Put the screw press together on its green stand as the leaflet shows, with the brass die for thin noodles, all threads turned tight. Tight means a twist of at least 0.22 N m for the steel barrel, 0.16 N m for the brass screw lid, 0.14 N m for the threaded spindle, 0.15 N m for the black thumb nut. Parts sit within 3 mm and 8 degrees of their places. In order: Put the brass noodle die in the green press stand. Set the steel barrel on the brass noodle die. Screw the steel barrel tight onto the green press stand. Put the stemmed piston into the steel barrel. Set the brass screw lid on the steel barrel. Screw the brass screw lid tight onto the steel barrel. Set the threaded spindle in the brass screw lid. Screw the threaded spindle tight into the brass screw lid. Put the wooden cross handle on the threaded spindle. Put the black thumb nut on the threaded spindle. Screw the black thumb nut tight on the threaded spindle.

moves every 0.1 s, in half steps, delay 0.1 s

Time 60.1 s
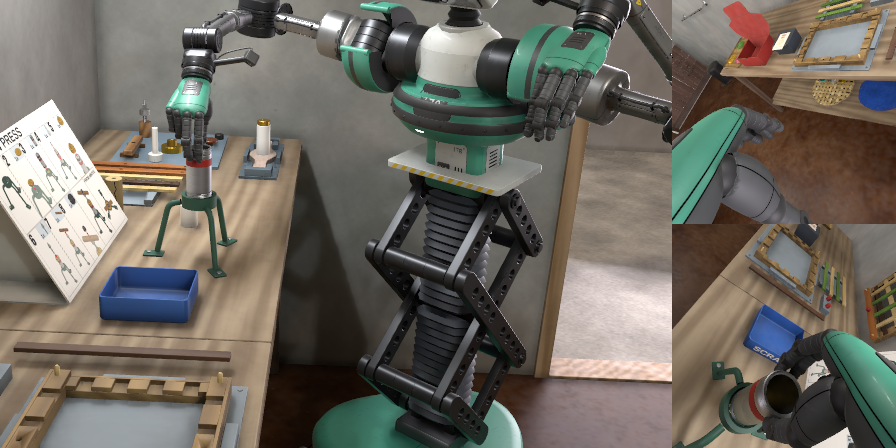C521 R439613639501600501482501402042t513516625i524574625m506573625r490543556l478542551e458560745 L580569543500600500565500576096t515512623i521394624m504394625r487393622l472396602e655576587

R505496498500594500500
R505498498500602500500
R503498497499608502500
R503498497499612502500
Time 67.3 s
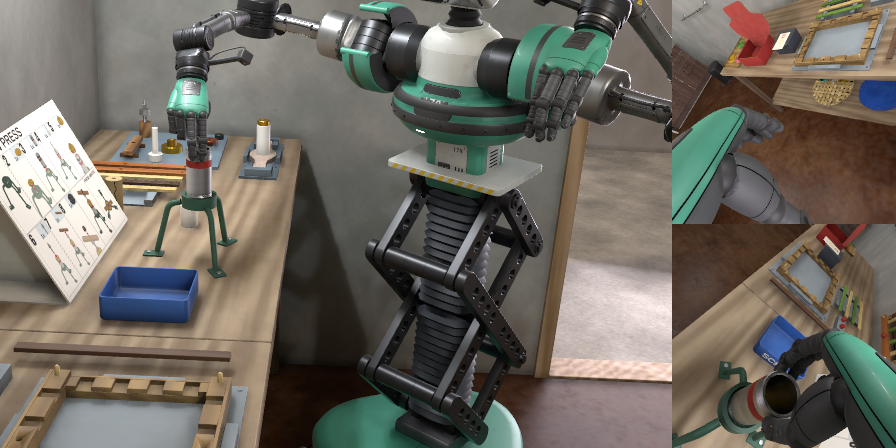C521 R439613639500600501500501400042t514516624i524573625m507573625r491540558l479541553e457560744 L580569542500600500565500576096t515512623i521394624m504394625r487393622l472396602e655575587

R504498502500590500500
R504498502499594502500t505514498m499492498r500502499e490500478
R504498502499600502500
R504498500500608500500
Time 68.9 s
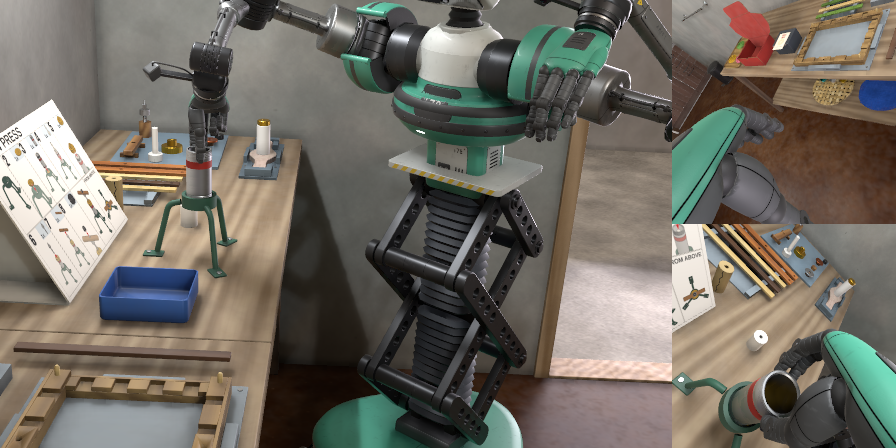C521 R439613640500600500482500598042t516516624i524574625m506573625r490543556l478542551e458547695 L580569543500600500565500576096t515512623i521394624m504394625r487393622l472396602e655575587

Rt501513498
R499498497500494500500t501506499i499495499m500497499
R499498497500486500500t500499500i500501500m500500501
R499498497500470500500m500501500
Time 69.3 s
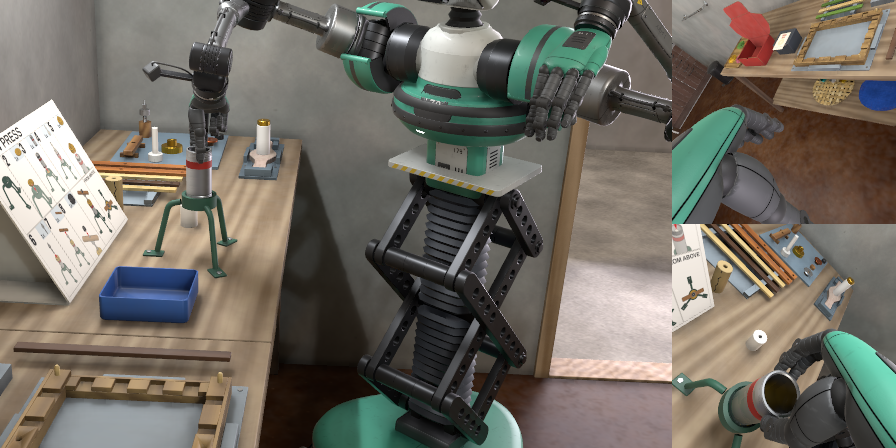C521 R439613640500600500481500598042t516516624i524574625m506573625r490543556l478542551e458547695 L580569543500600500565500576096t515512623i521394624m504394625r487393622l472396602e655575587

R499498497500450500500t500498500i500501500m500501500
R499498497500424500500t500498500i500501500m500502499e497482538
R498498499499400502500t500496500i500503500m500502499
R500498500499390502500t500498500i500503500m500502499e492486573
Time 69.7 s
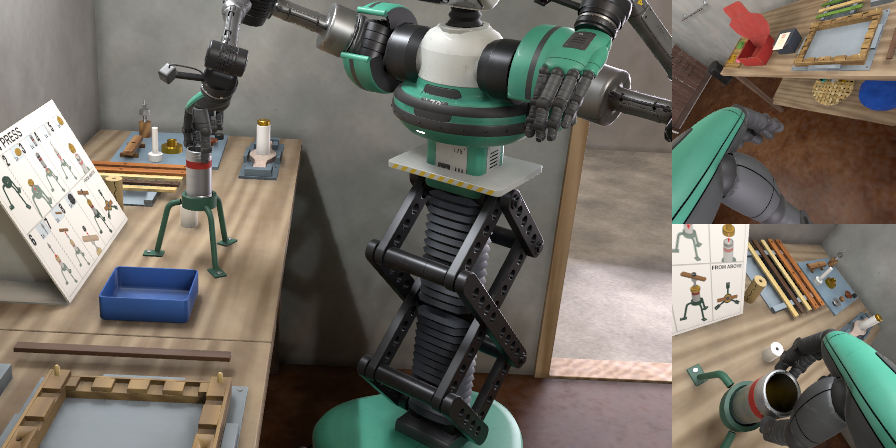C521 R439613639500600500447500585047t516514624i524577625m506576626r490543556l478542551e457545699 L580569542500600500565500576096t515512623i521394624m504394625r487393622l472396602e655575587

R500500500502390501500m500502500
R500500500502390501500e486526597
R502500501500388500500r500500501l500500501e486554612 Le495506496
R499500502500388500500m500502500r500500503l500500503
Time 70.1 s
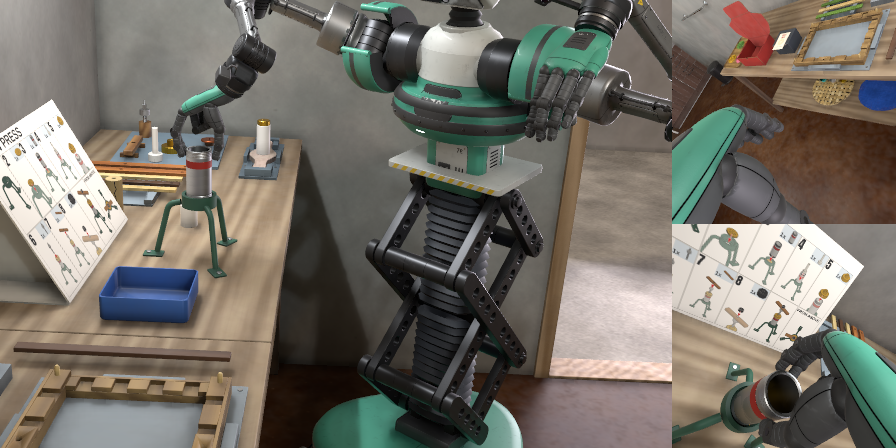C521 R439613639500600500402500518052t516512624i524580625m506578625r490543556l478542551e455546717 L580569542500600500565500576096t515512623i521394624m504394625r487393622l472396602e655575587

R497500501499390502500r500499503l500499503
R500498500497392501500t500501500m501501500r500497504l500499503
R499500502498394499500r500498505l501498504
R499500502500402500500l500499503
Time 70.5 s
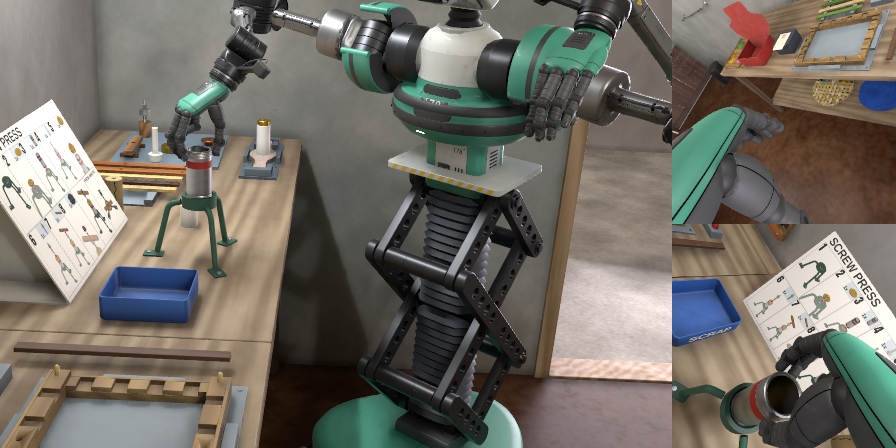C521 R439613639500600501421500439053t516512624i524580625m506580625r490541559l478541554e456558739 L580569543500600500565500576096t515512623i521394624m504394625r487393622l472396602e654576587

R497500501500408500500t499500500r500500504
R496500500499410497500l500500502
R498500499499412497500r500500502
R500500500500412500500r500500502
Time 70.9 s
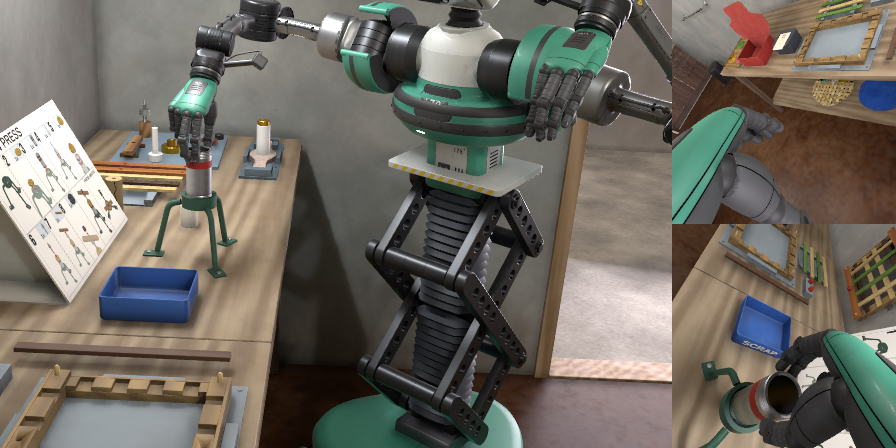C521 R439613639500600501481501402052t515513624i524580625m507580625r490540564l478540557e458563745 L580569543500600500565500576096t515512623i521394624m504394625r487393622l472396602e654576587

R500500500500404500500l501500501
R500500500501394498500
R500500500500388500500
R501500498500386500500
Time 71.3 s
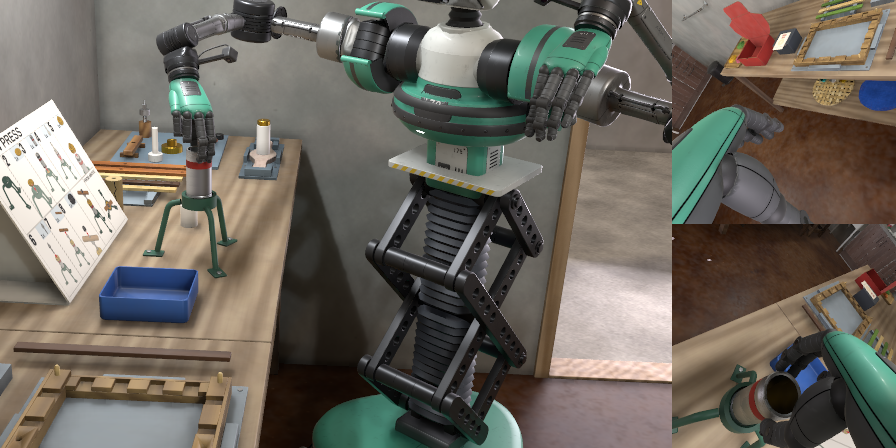C521 R439613639500600501550501413052t515513624i524580625m507580625r490540566l479540559e454562736 L580569543500600500565500576096t515512623i521394624m504394625r487393622l472396602e654576587

R503500499500388500500
R502500501502388501500
R501502503502388501500e506488391
R501502503504388502500
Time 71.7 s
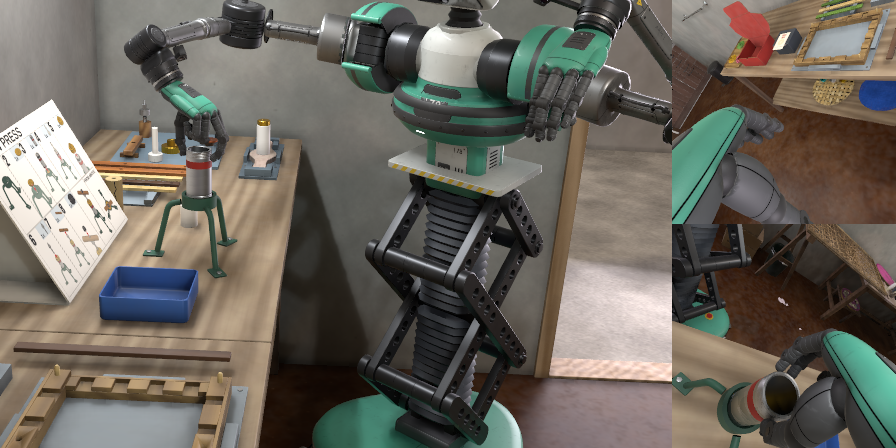C521 R439613639500600499598500479052t515513624i524580625m507580625r490540566l479540559e451562714 L580569542500600500565500576096t515512623i521394624m504394625r487393622l472396602e654576587

R499498502503388503500
R499500502503392503500e520476430
R499498502502430501500
R497496501502472501500
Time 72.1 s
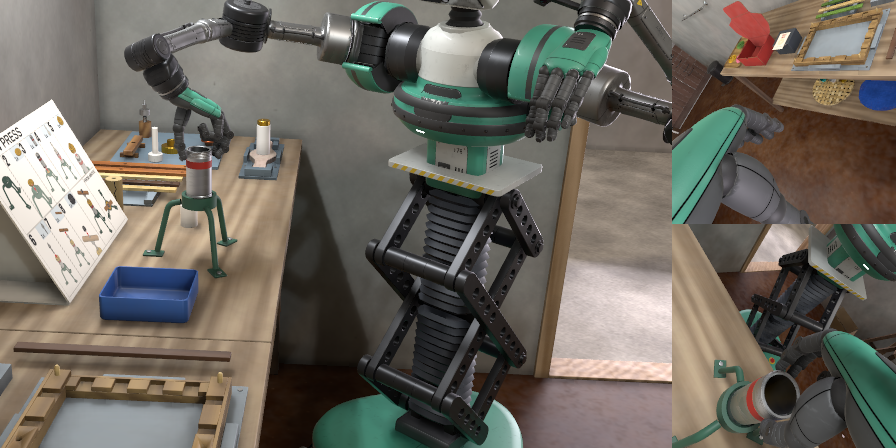C521 R440614639501600499587500550052t515513624i524580625m507580625r490540566l479540559e454559696 L580569542500600500565500576096t515512623i521394624m504394625r487393622l472396602e654576587

hold
R499500502501500503500
hold
hold
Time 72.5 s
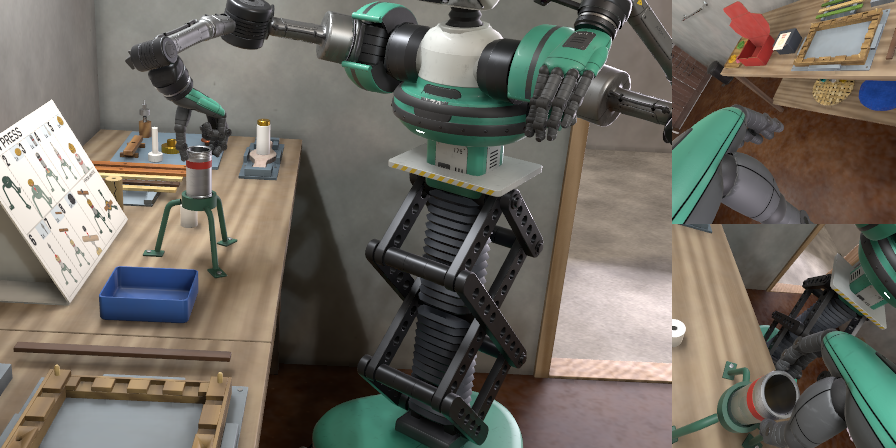C521 R439613639500600500574500568052t515513624i524580625m507580625r490540566l479540559e455558694 L580569543500600500565500576096t515512623i521394624m504394625r487393622l472396602e654576587

hold
hold
Rt500505500i500495500m500495500
R500500500500502500500
R500500500500506500500t500505500i500495500m500495500
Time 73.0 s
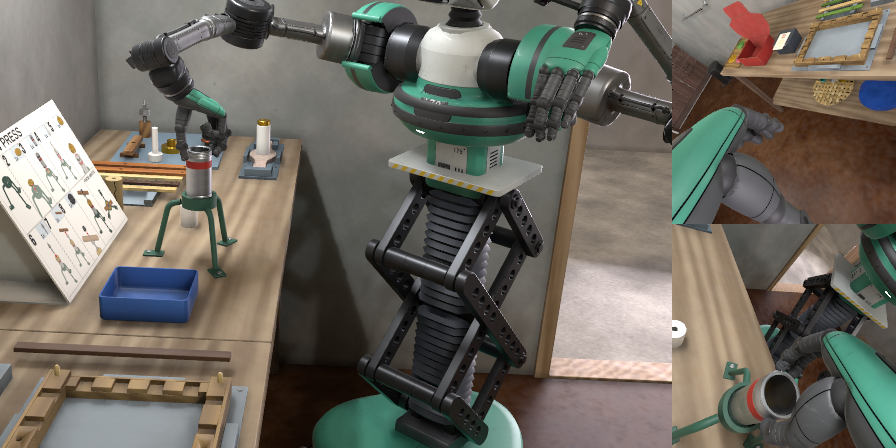C521 R439613639500600500574500567048t515515624i524577625m507578625r490540566l479540559e455557694 L580569542500600500565500576096t515512623i521394624m504394625r487393622l472396602e654576587

R500500500500508500500t500499500i500495500m500495500
R500500500500516500500i499500500m500495500e500494504
R500500500500530500500t501502500i499499500m500499500
R500500500500562500500t501509499i499497499m500498499r500500498l500500499
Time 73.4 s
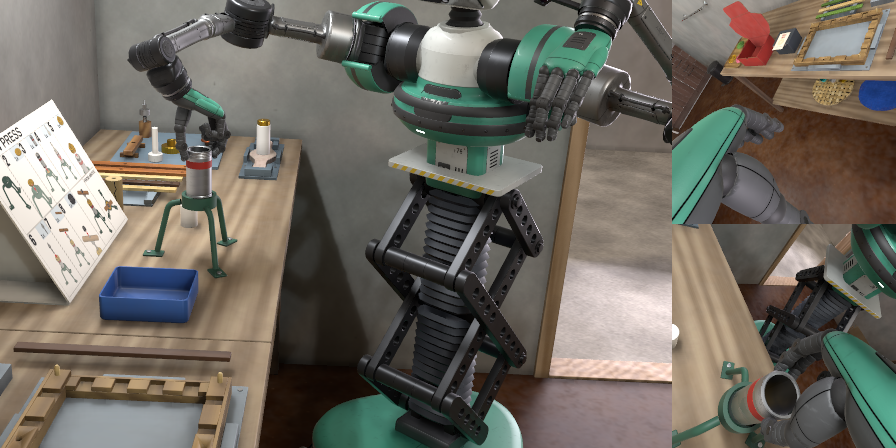C521 R439613639500600500580500559046t514514624i524575626m507574626r490540566l479540559e455557695 L580569543500600500565500576096t515512623i521394624m504394625r487393622l472396602e654576587

R500500500498594499500t501514498i499493499m499495498r500500497l500500497e484506563
R497500501498610499500t502516498i499493499m499493498
R499500502498616499500i499492499m500493498r500500497e485500600
R499498502498616499500t503515498r500500497l501501498
